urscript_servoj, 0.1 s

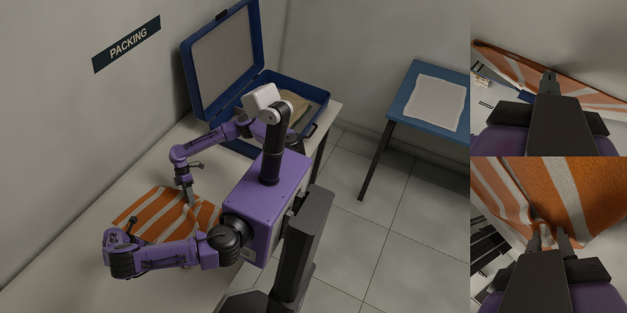R joints 70 32 78 71 -38 -92 1, 452 -133 30, -48 31 -82, 69 -45 -57, 34. L joints 86 42 50 83 -16 -56 107, 453 158 27, -25 -60 -76, 96 -7 -26, 2. Torso joints 831. Base. Camera -265 884 1535, 32 -64 -70, -87 -49 5
servoj([1.2285, 0.5648, 1.3654, 1.2374, -0.6571, -1.6005, 0.0110]) # right
rq_move(162) # right
servoj([1.5032, 0.7269, 0.8691, 1.4421, -0.2809, -0.9852, 1.8761]) # left
rq_move(251) # left
set_torso([0.831])
set_base([0.000, 0.000, 0.0000])

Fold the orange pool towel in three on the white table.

servoj([1.2308, 0.5803, 1.3569, 1.2828, -0.6721, -1.5761, 0.0259]) # right
servoj([1.5036, 0.7266, 0.8689, 1.4420, -0.2802, -0.9868, 1.8772]) # left
rq_move(254) # left
set_base([0.000, 0.000, -0.0005])
